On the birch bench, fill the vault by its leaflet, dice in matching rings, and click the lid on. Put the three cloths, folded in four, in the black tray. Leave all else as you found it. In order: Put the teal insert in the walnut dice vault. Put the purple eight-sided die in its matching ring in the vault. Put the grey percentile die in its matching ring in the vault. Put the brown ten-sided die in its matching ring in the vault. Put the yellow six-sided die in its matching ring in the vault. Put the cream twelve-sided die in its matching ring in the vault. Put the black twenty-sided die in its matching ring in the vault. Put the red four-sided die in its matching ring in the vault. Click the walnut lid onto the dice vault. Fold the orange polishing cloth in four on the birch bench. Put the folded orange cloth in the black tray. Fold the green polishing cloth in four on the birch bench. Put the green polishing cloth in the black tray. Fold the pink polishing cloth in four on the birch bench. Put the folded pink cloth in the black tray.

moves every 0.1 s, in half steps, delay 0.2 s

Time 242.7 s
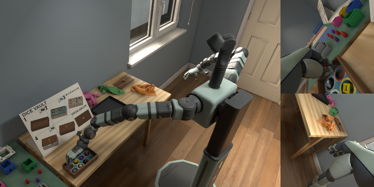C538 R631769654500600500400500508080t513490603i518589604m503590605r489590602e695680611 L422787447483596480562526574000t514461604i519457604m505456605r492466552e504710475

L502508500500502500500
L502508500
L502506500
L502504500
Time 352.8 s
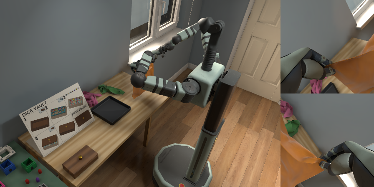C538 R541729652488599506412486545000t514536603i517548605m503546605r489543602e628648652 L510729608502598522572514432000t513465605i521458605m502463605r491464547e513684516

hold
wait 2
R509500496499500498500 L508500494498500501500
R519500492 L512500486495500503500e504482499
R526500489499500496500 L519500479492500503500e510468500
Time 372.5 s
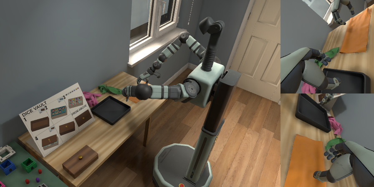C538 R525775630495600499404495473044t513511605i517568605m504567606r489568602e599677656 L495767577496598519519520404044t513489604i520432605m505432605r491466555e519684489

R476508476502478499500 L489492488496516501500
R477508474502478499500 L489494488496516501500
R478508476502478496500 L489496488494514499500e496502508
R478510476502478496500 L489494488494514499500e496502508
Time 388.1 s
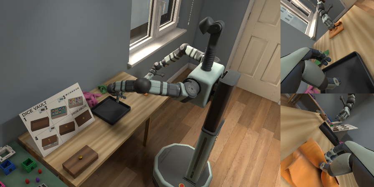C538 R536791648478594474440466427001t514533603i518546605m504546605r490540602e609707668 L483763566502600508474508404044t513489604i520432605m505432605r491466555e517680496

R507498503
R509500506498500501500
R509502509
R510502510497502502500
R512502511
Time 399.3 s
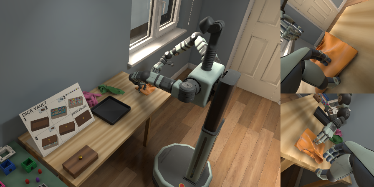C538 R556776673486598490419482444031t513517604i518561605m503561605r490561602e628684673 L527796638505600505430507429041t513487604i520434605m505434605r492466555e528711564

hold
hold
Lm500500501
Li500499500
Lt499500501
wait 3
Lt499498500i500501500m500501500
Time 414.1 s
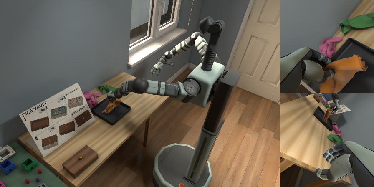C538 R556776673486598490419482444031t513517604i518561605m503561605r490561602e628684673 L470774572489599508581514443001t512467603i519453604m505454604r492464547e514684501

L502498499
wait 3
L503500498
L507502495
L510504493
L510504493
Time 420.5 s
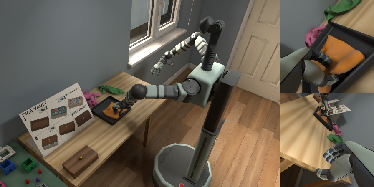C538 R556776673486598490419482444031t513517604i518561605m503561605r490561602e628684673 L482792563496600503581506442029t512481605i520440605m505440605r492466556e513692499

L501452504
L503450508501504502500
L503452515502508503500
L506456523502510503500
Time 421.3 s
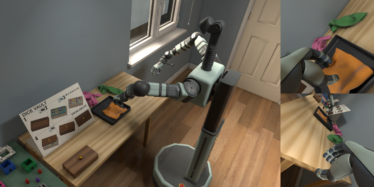C538 R556776673486598490419482444031t513517604i518561605m503561605r490561602e628684673 L482776568493600506577509437029t512481605i520440605m505440605r492466556e516684496

L506472523502510503500
L504484512
L502492503503502500500
hold
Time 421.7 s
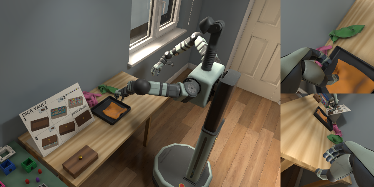C538 R556776673486598490419482444031t513517604i518561605m503561605r490561602e628684673 L483769574490599509570513430029t512481605i520440605m505440605r492466556e516681496

hold
L501500502t500498500i500501500
L503502515499502498500t500493500i500504500m500504500
L503502529t500493500i500506500m500505500
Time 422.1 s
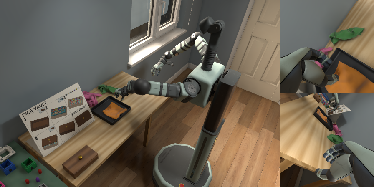C538 R556776673486598490419483444031t513517604i518561605m503561605r490561602e628684673 L483768575490599510570514430029t512481605i520440605m505440605r492466556e517681496

L502504545497502500500i500506500m500505500
L504506558496502498500t500499500i500503500
L503506564496504498500t500494498i499503499m500502499r500500499
L505504563t500499500i500502500m500501500r501500500
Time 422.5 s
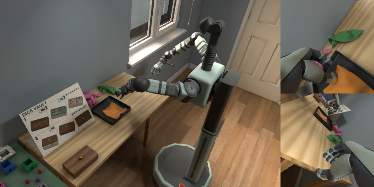C538 R556776673486598490419483444031t513517604i518561605m503561605r490561602e628684673 L484769581491599509569513429018t513475605i520445606m505444605r492466556e515680503

L505504563499502498500i500501500m500502500r500500501
L505506563498502497500r500500501
L505506563498504497500t500501500
L503506564497504500500
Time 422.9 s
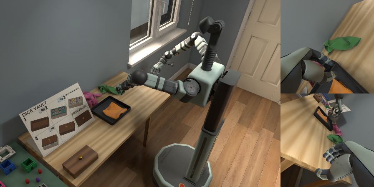C538 R556776673486598490419482444031t513517604i518561605m503561605r490561602e628684673 L484770595493600507568510427013t512473605i520448605m505446605r492466556e514680518

L504508561496504498500e505522563
L504508561
L503512557498502497500
L503518557498502497500
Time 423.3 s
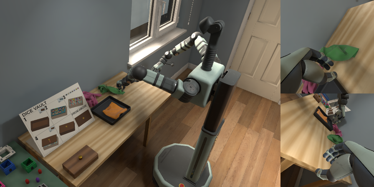C538 R556776673486598490419482444031t513517604i518561605m503561605r490561602e628684673 L485772608495600504566506425014t512474605i520448605m505448605r492466556e515683531

L503528554498502497500
L501534550496502498500
L501538546496502498500
L500542539
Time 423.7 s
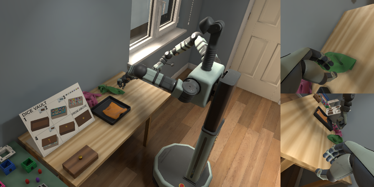C538 R556776673486598490419482444031t513517604i518561605m503561605r490561602e628684673 L486777621498600502565503424014t512474605i520448605m505448605r492466556e517688544

L501548529499502498500
L501550519
L501542509
L501530502
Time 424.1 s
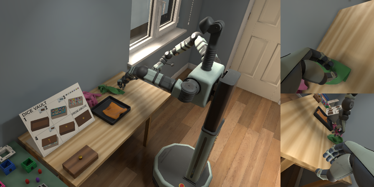C538 R556776673486598490419482444031t513517604i518561605m503561605r490561602e628684673 L486786630500600500564500423014t512474605i520448605m505448605r492466556e521698555

L500514497
hold
hold
hold
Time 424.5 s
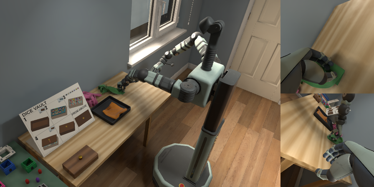C538 R556776673486598490419482444031t513517604i518561605m503561605r490561602e628684673 L486793631500600500563500423014t512474605i520448605m505448605r492466556e523704558

hold
hold
L499498496
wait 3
L500502497
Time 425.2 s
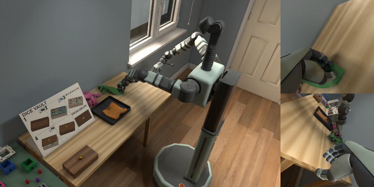C538 R556776673486598490419482444031t513517604i518561605m503561605r490561602e628684673 L485793631500600500563500423014t512474605i520448605m505448605r492466556e523704557

L500506497
L502508496
L502508496
L500508497
hold
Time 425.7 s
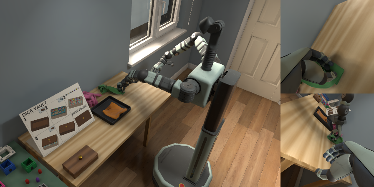C538 R556776673486598490419482444031t513517604i518561605m503561605r490561602e628684673 L485795631500600500563500423014t512474605i520448605m505448605r492466556e523705558

L500502497
hold
L502502496
hold
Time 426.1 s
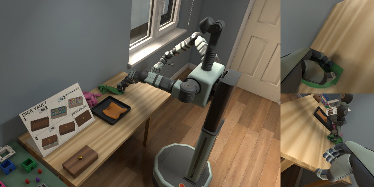C538 R556776673486598490419482444031t513517604i518561605m503561605r490561602e628684673 L485796631500600500563500423014t512474605i520448605m505448605r492466556e523706558

Lt501499500
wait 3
L508502497
L518502497
L532502497
L544502496t501501500
L550502494
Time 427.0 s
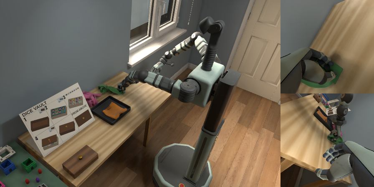C538 R556776673486598490419482444031t513517604i518561605m503561605r490561602e628684673 L487796631500600500564500423012t512472604i520448605m505448605r492466556e523705558

L553502495t501502500
L553502495t501503501
L555502495
L555502495t501503501
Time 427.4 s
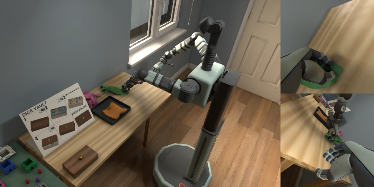C538 R556776673486598490419482444031t513517604i518561605m503561605r490561602e628684673 L496796631500600500564500423012t513472604i520447605m505448605r492466556e523702557

L554502497
L554502497
L554502497t501503501
L553502495
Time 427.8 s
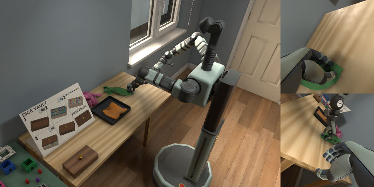C538 R556776673486598490419482444031t513517604i518561605m503561605r490561602e628684673 L507796630500600500564500423013t513473604i520448605m505448605r492466556e523700558

L553502495
L555502495
L554502497t501503500
L554502497
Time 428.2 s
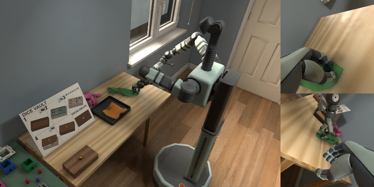C538 R556776673486598490419482444031t513517604i518561605m503561605r490561602e628684673 L517795630500600500564500423013t512473605i520448605m505448605r492466556e525698560

L554502497
L553502495
L553502495
L554502497t501502501i500501500r500500499
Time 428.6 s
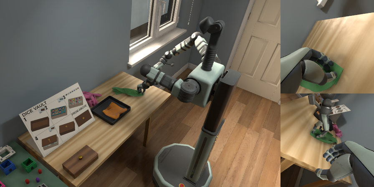C538 R556776673486598490419482444031t513517604i518561605m503561605r490561602e628684673 L528796630500600500564500423014t513474604i520448605m505448605r492466556e527698563

L554502497t501496499i499503499m500502499
L555502495t501491498i499505499m500504499r500500497
L555502495
L547500497m500503499r500500497
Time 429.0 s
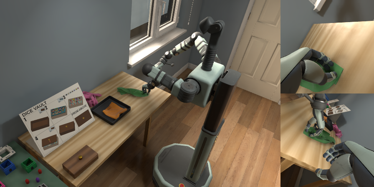C538 R556776673486598490419482444031t513517604i518561605m503561605r490561602e628684673 L538796630500600500564500423012t513473604i520448605m505448605r492466555e531698567

L534500496t500499500m500501500
L522502497t500502501r500500498
Lt500503501i501500500m500499501r500500498
Lt500503501r500499499
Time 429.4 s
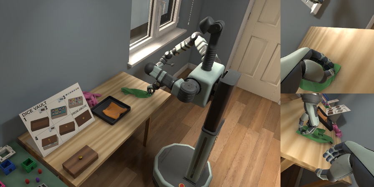C538 R556776673486598490419482444031t513517604i518561605m503561605r490561602e628684673 L548796629500600500564500423001t513466602i519452604m505452604r492466552e534700571

Lt500504501
Li500499501r500500501
Lr500500502
hold
Lt500503501r500500502
hold
L500494497t500504501i500498500m500498501
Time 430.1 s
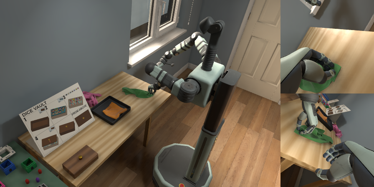C538 R556776673486598490419482444031t513517604i518561605m503561605r490561602e628684673 L549796629500600500564500423004t513468603i520452605m505452604r492466553e535700572

L497482495501502502500t500508502i500493501m500494501r500500501
L493466493t500512501i500488500m500489500r500500502
L490452490504504502500t500512500i500487500m500488500
L485448486504508502500t500509500m500491500
L479454481504512502500
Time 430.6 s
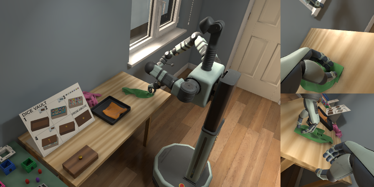C538 R556776673486598490419482444031t513517604i518561605m503561605r490561602e628684673 L548792629499600500563501422017t513476605i520446606m505446605r492466554e534697571

L470464475504516502500
L461474469504518502500
L458480464506520501500
L455482461506522501500e453490423
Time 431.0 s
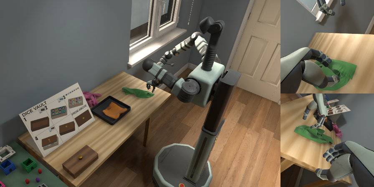C538 R556776673486598490419482444031t513517604i518561605m503561605r490561602e628684673 L544783626498600503556504417035t513484605i520437605m505437605r492466555e529688564

L454484462504522502500
L454486462504522502500
L455484463506522501500
L456484462506522501500
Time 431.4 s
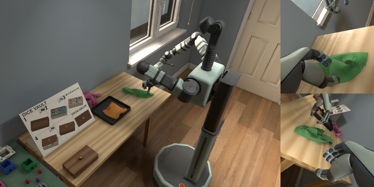C538 R556776673486598490419482444031t513517604i518561605m503561605r490561602e628684673 L534779618497600507543508410035t513485605i520437605m505437605r492466555e520684548

L455484461504522502500
L455486461503522500500
L454486462504522499500
L454484462506522501500
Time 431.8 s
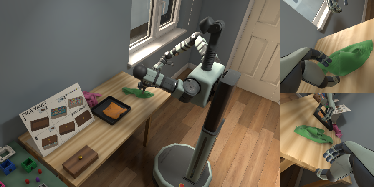C538 R556776673486598490419482444031t513517604i518561605m503561605r490561602e628684673 L525776611497599511528511405035t513485605i520437605m505437605r492466555e515682532

L454484462504522502500e495506440
L454484462504522502500
L459486465506520501500
L469490473503516500500
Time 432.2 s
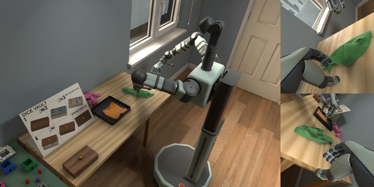C538 R556776673486598490419482444031t513517604i518561605m503561605r490561602e628684673 L515773603499599514512514402035t513485605i520437605m505437605r492466555e513682518

L480492482501510502500
hold
L500498497500502500500
hold
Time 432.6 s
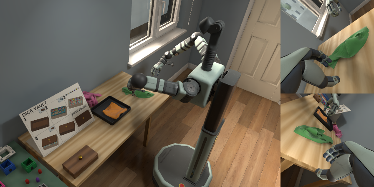C538 R556776673486598490419482444031t513517604i518561605m503561605r490561602e628684673 L507771598500599517500517401035t513485605i520437605m505437605r492466555e513683511

hold
L501502502502502499500t500502500i500498500m500498500
L502506506504506499500
L500508510508510497500
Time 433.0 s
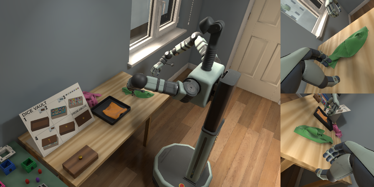C538 R556776673486598490419482444031t513517604i518561605m503561605r490561602e628684673 L507771598500599517499517401035t513485605i520437605m505437605r492466555e513683511

L501510512509512496500
L502512513509514499500
L502512513509514499500
L500512514509514496500
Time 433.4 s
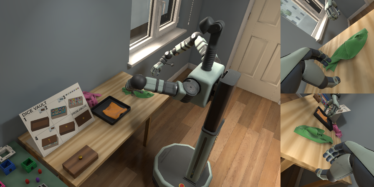C538 R556776673486598490419482444031t513517604i518561605m503561605r490561602e628684673 L507772600503598522493522403039t512486605i520435605m505435605r492466555e513686512

L502512513509514496500
L503512515510514498500
L503510515510514498500
L500512514510514498500
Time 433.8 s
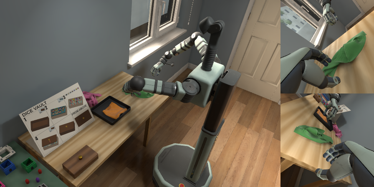C538 R556776673486598490419482444031t513517604i518561605m503561605r490561602e628684673 L507775604508596527483528405039t512486605i520435605m505435605r492466555e511691515

L500512514508514497500
L502512513508514497500
L502510513510512498500
L502512513510512498500
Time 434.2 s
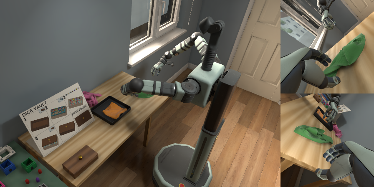C538 R556776673486598490419482444031t513517604i518561605m503561605r490561602e628684673 L507778607513594533474535410039t512486605i520435605m505435605r492466555e511697519

L500510514510514498500
L500510514510514498500
L502512513509514496500
L503512515508514497500
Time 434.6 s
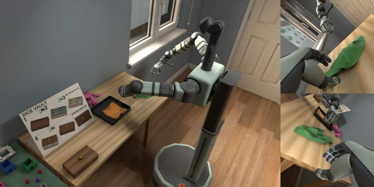C538 R556776673486598490419482444031t513517604i518561605m503561605r490561602e628684673 L508780611518591538467542416039t512486605i520435605m505435605r492466555e511703523

L502512513509514499500
L500510514510514498500
L502512513509512496500
L502510510508510497500
